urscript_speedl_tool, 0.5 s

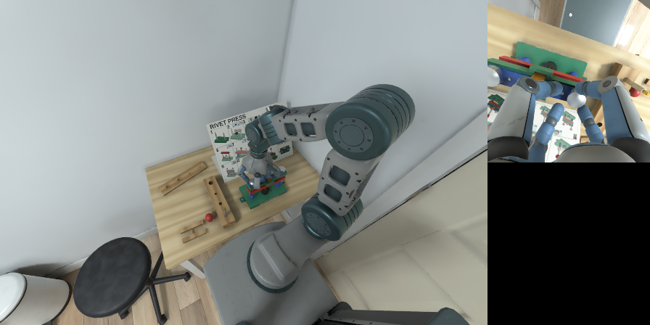R 49 628 408, 0 100 0, -100 0 2, 42, tips 0 -27 157, 28 0 158, 0 34 159, -25 0 156. Base. Head -28 52. Camera 794, 0 79 62, 100 0 0

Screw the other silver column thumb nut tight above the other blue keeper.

speedl(in_tool([0.021, 0.025, 0.009, 0.00, 0.00, 0.00]), a=5)
rq_move(199)
set_thumb([0.000, 0.000, 0.000])
set_index([0.000, 0.000, 0.000])
set_middle([0.000, 0.001, -0.001])
set_ring([-0.008, 0.000, 0.002])
set_base([0.000, 0.000, -0.002])
set_head([0.00, 0.00])
